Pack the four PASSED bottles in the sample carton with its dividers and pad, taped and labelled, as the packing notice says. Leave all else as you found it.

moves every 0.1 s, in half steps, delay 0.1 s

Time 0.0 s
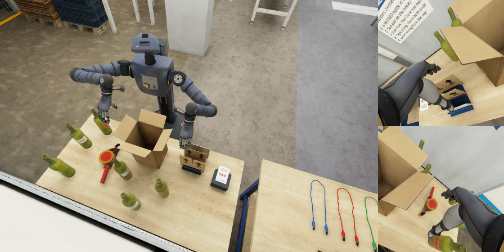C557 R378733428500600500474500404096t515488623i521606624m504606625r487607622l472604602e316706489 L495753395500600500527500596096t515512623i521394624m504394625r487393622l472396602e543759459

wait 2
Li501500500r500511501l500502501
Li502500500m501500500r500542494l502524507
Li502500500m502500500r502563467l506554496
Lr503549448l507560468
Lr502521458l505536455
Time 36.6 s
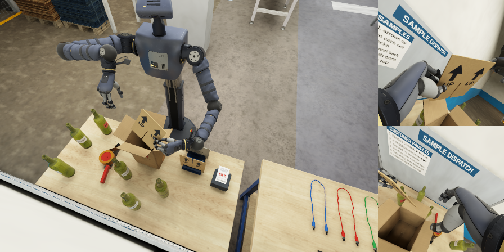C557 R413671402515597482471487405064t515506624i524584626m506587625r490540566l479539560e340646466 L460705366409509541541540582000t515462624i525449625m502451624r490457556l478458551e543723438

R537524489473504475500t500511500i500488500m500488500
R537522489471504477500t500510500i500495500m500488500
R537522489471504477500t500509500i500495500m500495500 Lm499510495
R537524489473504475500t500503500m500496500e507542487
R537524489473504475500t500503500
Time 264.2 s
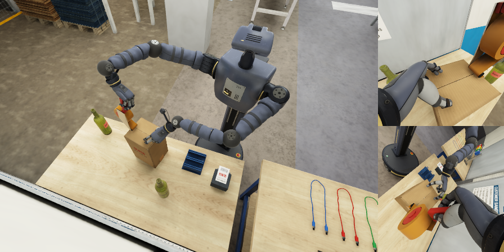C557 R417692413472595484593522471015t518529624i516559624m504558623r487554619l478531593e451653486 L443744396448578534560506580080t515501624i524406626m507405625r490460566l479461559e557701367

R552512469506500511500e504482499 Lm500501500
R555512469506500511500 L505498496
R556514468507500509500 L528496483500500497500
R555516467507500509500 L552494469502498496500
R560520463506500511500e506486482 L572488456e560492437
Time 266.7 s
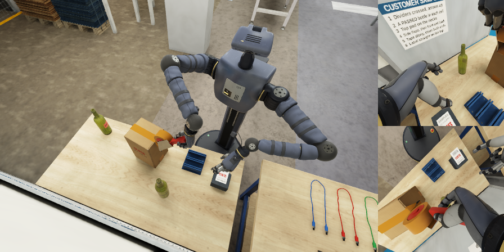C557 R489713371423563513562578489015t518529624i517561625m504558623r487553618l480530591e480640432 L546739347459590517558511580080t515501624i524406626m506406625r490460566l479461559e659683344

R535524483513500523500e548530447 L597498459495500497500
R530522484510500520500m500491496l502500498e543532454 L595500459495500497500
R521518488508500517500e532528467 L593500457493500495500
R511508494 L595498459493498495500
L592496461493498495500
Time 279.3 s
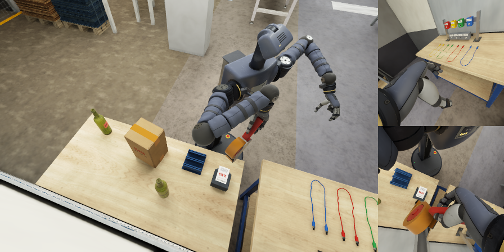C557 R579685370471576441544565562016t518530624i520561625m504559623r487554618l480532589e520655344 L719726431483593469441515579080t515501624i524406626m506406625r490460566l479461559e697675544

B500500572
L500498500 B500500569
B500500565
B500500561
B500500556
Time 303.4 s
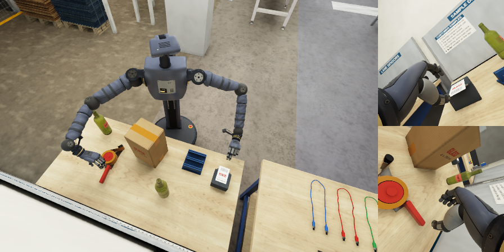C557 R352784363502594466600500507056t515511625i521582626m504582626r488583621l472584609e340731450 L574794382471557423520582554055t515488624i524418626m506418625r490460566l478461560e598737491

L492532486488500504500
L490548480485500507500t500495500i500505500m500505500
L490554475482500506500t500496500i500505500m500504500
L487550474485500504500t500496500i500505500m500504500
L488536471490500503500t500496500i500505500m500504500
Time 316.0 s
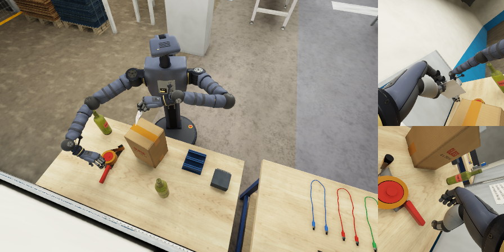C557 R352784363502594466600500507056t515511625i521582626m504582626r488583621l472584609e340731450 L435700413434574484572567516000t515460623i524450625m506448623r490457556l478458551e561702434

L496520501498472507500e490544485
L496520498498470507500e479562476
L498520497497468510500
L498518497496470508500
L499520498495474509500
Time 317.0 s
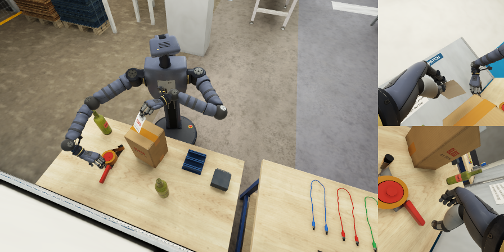C557 R352784363502594466600500507056t515511625i521582626m504582626r488583621l472584609e340731450 L434712411440561448547579539000t515460623i524450625m506448623r490457556l478458551e551725427

L497526500490484510500t501490497i497508497m500507496
L496528498490482510500
L497528500489482509500e470544501
L497528500490482510500e471540502
L497526500492484509500e472540504
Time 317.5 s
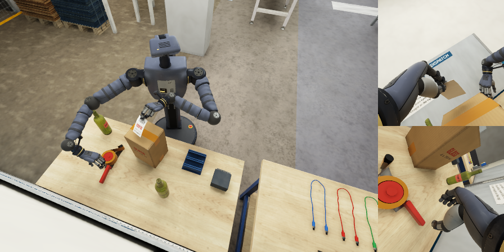C557 R352784363502594466600500507056t515511625i521582626m504582626r488583621l472584609e340731450 L434719411444550433533587537000t514461624i523451625m507449623r490457556l478458551e543739427

L497522500492486506500
L499514498494490505500
L500506500
L500502500
hold
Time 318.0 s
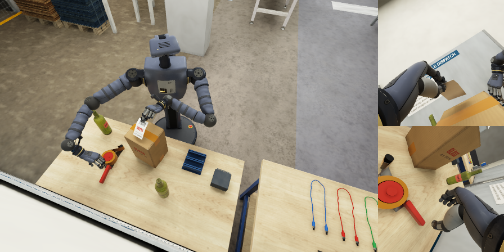C557 R352784363502594466600500507056t515511625i521582626m504582626r488583621l472584609e340731450 L433724410449542425524591535000t514461624i523451625m507449623r490457556l478458551e538747428

hold
L500518500
L502538503
L506546508500502500500
L510546515e519526518
L512546519e518524519
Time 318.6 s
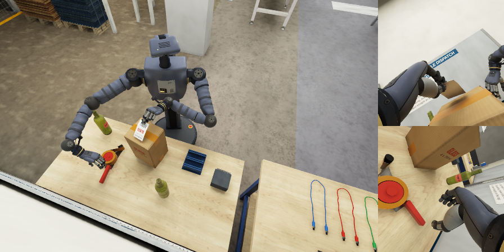C557 R352784363502594466600500507056t515511625i521582626m504582626r488583621l472584609e340731450 L434730411449542425524591535000t514461624i523451625m507449623r490457556l478458551e540752430

L511544517i499507498m499506497e518526519
L510542513e515524519
L507536509
L505520506
hold
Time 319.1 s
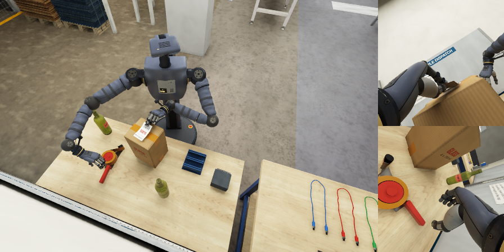C557 R352784363502594466600500507056t515511625i521582626m504582626r488583621l472584609e340731450 L436742415448542425524591535000t514461624i524452625m506449623r490457556l478458551e544758435

Lt502488496i498504498
hold
Lt501491497i499503499m499504497
L499498498505500496500t500497499i500501500m500502499
L498494497511500491500t500501500i501499500m500499500
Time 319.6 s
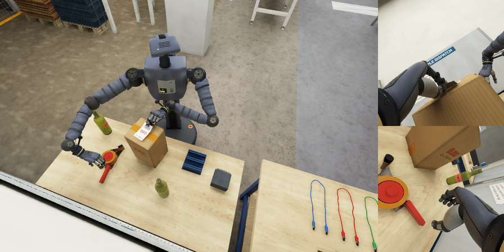C557 R352784363502594466600500507056t515511625i521582626m504582626r488583621l472584609e340731450 L436742415448542426524591535000t514461624i524452625m506449623r490457556l478458551e544758436

L495492494519500488500t500502500i500498501m500498500
L495492494525500483500t500503500i500497501m500496500
L494492492530500479500t500504500i501493502m500495500e479456470
L494492492531500478500t501513500i500482501m500487501r500502504l500500503e476450470
L494494489531500478500t501523499i502476500m500480502r500501503l500501503e479454473
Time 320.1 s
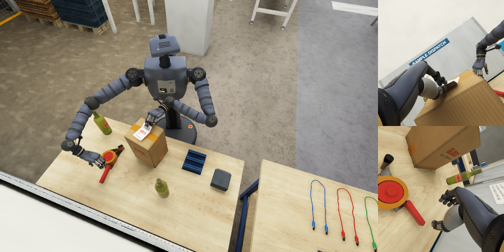C557 R352784363502594466600500507056t515511625i521582626m504582626r488583621l472584609e340731450 L435741414455562435535579551003t514465624i524450626m506444623r490457556l478458551e540751431

L493496491531500478500t501526499i500480500m500483502r500502506l501502506e474456477
L493496491531500478500t501521498i499487499m500490501r500501504l500501503
L493500491531500478500t501518499m500496500r500500504l500500503
L494502492531500478500t501516499r500500502l500500502
L494506492531500478500t502512500r500500502
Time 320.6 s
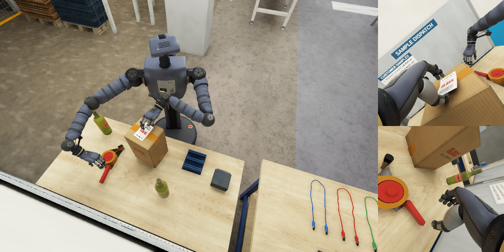C557 R352784363502594466600500507056t515511625i521582626m504582626r488583621l472584609e340731450 L434741411470585457549553570049t516488623i524424626m506424625r490459563l478460557e533739425

L495506494532500480500t499508500r500500502
L498506497531500481500t499504501r500500502l501500501
L501506502526500482500t498500501r500501501e481474492
L505504506519500485500t499497501r500501501l500501501e489466493
L507500509509500493500t499494500e502468496
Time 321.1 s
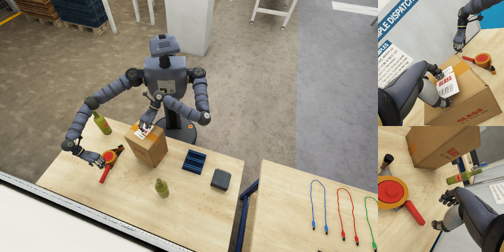C557 R352784363502594466600500507056t515511625i521582626m504582626r488583621l472584609e340731450 L434742411488598483556521580058t516496624i523423626m506423625r490459566l479460559e526732422

L510498513t500489501e512478499
L511500514e513488500
L511502514t500494500l501500500
L507500509
hold
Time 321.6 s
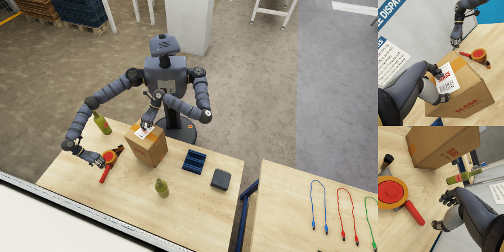C557 R352784363502594466600500507056t515511625i521582626m504582626r488583621l472584609e340731450 L436743415491599487556516581047t515485625i523423626m506423625r490460566l478461560e528727421

hold
hold
L502498506506498498500e499488498
L506498511512496493500e495476497
L508496514514496492500e500462497
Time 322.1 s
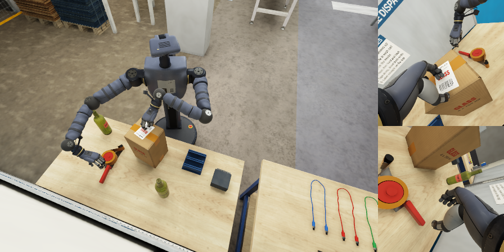C557 R352784363502594466600500507056t515511625i521582626m504582626r488583621l472584609e340731450 L437742416493599490556513582046t515484624i523423626m506423625r490460566l479461560e528726421

L508496517515496490500e500454497
Re500506500 L511496517515496490500e500450500
L511496517517496489500e503454500
L510496515515496490500e501458502
L508500514513496490500e496472501
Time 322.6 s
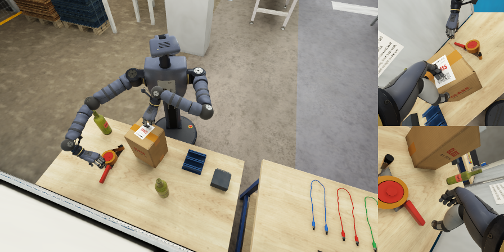C557 R352784363502594466600500507056t515511625i521582626m504582626r488583621l472584609e340732450 L440742421502600504553495585046t515484624i523423626m506423625r490460566l479461560e528715421

L505510509508496494500e497492500
L502516503
L501512502
hold
L500502500
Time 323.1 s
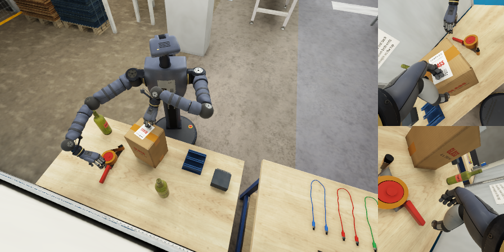C557 R352784363502594466600500507056t515511625i521582626m504582626r488583621l472584609e340732450 L441744422505599509551490586046t515484624i523423626m506423625r490460566l479461560e528712421

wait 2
Li501499500
hold
L500504500
L499504498
L493502491
L484502480i500498500
L479504473
L478504472
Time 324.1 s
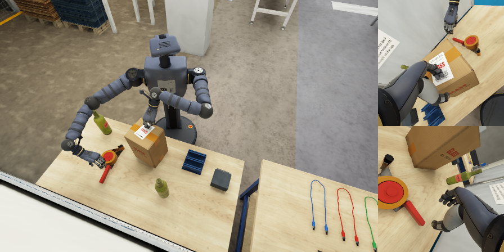C557 R352784363502594466600500507056t515511625i521582626m504582626r488583621l472584609e340732450 L439744420505599509551490586045t515484624i524424625m506423625r490460566l479461560e527712421

L479504470
L479504470i500496501
L481504472m500498501
L479504470
L479506470i501495501
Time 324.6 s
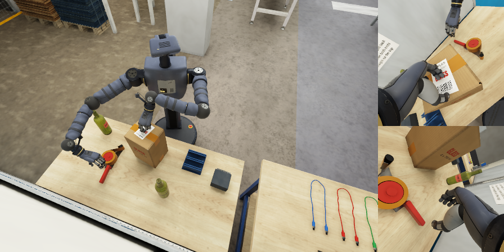C557 R352784363502594466600500507056t515511625i521582626m504582626r488583621l472584609e340732450 L434744413505599509551490586045t515484624i523425625m506424625r490460566l479461560e522712420

L479506470i501495500
L481506472i501494500
L482506474
L489506483i500494501m500497501
hold
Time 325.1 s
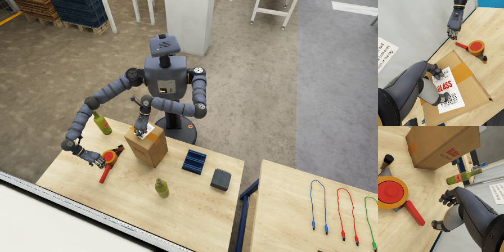C557 R352784363502594466600500507056t515511625i521582626m504582626r488583621l472584609e340732450 L428744406505599509551490586045t515484624i524423625m506424625r490460566l479461560e517712420

Lm500496501
hold
L500506497
hold
L500502497
L500484497
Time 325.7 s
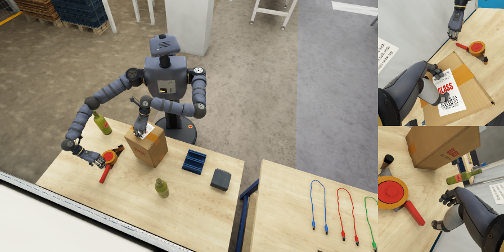C557 R352784363502594466600500507056t515511625i521582626m504582626r488583621l472584609e340732450 L428744405505600508551490586047t515484624i524422626m506423626r490460566l479461560e517712420

L503464500i500497500m501498500
L517446509495500504500i500502499m500501499
L539442520489500506500i500504499m500502499
L568448531482500509500m500502500
L587458536477500513500i500502500
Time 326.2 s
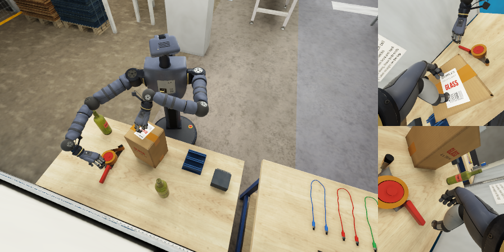C557 R352784363503594466600500507056t515511625i521582626m504582626r488583621l472584609e340732450 L433732408502600503551496586047t515484624i524421625m506422625r490460566l479461560e521708421

L595464540474500515500m500501500
L593466541475500517500e607498525
L588466540476500514500
L582470537477500513500
L564476529483500511500
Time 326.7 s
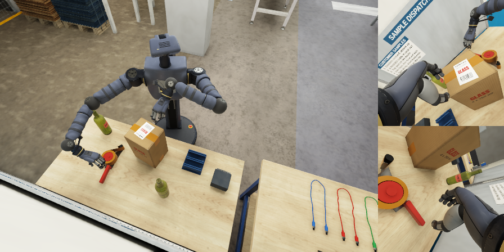C557 R352784363502594466600500507056t515511625i521582626m504582626r488583621l472584609e340732450 L457723417488597479550524583046t515484624i524423625m506423625r490460566l479461560e547707426

L545484518489500506500
L522492508
L505498503498500501500
L498500501500500500500
hold
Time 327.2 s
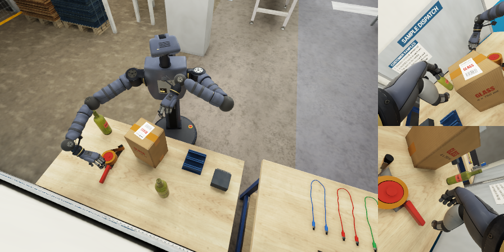C557 R352784363502594466600500507056t515511625i521582626m504582626r488583621l472584609e340732450 L465719421483594472548533581046t515484624i524423625m506423625r490460566l479461560e559708431

hold
hold
hold
hold
hold
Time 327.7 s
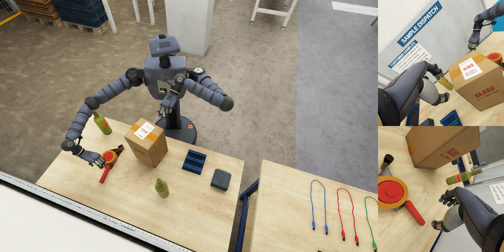C557 R352784363502594466600500507056t515511625i521582626m504582626r488583621l472584609e340732450 L465720421484595472548532581046t515484624i524423625m506423625r490460566l479461560e559708431

hold
hold
hold
hold
hold
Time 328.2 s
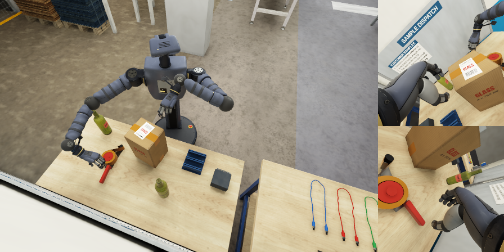C557 R352784363502594466600500507056t515511625i521582626m504582626r488583621l472584609e340732450 L465720421484595472548532581046t515484624i524423625m506423625r490460566l479461560e559708431

done
